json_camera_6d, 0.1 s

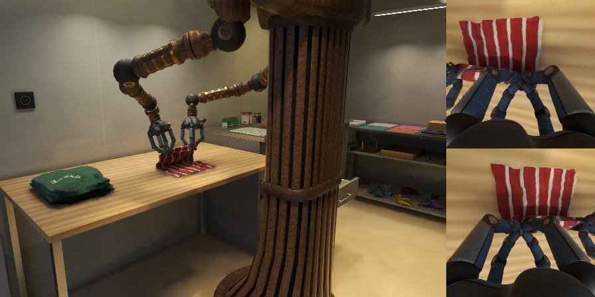R -186 -13 1888, 1 100 -8, -100 0 -2, 8, tips 0 -14 173, 12 0 172, 0 14 173, -11 -1 171. L -315 16 1758, 30 93 21, 1 22 -98, 10, tips 0 16 174, 13 1 172, 1 -14 173, -13 1 173. Base. Camera 1319, 0 -98 -22
{"right": {"position": [-0.186, -0.013, 1.888], "rotation": [0.020, -0.076, -0.997, -1.000, 0.004, -0.020], "gripper": 0.008, "thumb": [0.000, -0.014, 0.173], "index": [0.012, 0.000, 0.172], "middle": [0.000, 0.014, 0.173], "ring": [-0.011, -0.001, 0.171]}, "left": {"position": [-0.315, 0.016, 1.758], "rotation": [0.955, -0.291, -0.052, 0.013, 0.217, -0.976], "gripper": 0.010, "thumb": [0.000, 0.016, 0.174], "index": [0.013, 0.001, 0.172], "middle": [0.001, -0.014, 0.173], "ring": [-0.013, 0.001, 0.173]}, "base": [0.000, 0.000, 0.000]}

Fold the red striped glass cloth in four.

{"right": {"position": [-0.173, -0.009, 1.876], "rotation": [0.011, -0.100, -0.995, -0.999, 0.031, -0.015], "gripper": 0.000, "thumb": [0.000, 0.006, 0.159], "index": [-0.017, 0.000, 0.150], "middle": [0.000, -0.017, 0.150], "ring": [0.016, 0.000, 0.151]}, "left": {"position": [-0.303, 0.021, 1.746], "rotation": [0.947, -0.318, -0.051, 0.012, 0.193, -0.981], "gripper": 0.000, "thumb": [0.000, -0.005, 0.160], "index": [-0.016, 0.000, 0.150], "middle": [0.000, 0.016, 0.150], "ring": [0.017, 0.000, 0.150]}, "base": [0.000, 0.000, 0.000]}
